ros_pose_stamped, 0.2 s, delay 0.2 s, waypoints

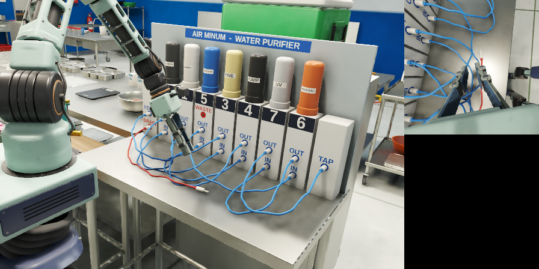R 480 -47 125, 13 -47 -87, -93 -37 6, 21. Base. Camera -316 -682 563, 76 55 -36, 60 -80 5
pose: {position: {x: 0.4802, y: -0.0469, z: 0.1250}, orientation: {x: 0.806, y: -0.535, z: 0.192, w: 0.164}}
gripper: {position: 0.0213}
base: {forward: 0.0000, left: 0.0000, turn_left: 0.000}

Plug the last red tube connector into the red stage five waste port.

pose: {position: {x: 0.4645, y: -0.1061, z: 0.0742}, orientation: {x: 0.762, y: -0.611, z: 0.169, w: 0.137}}
base: {forward: 0.0004, left: 0.0000, turn_left: -0.001}
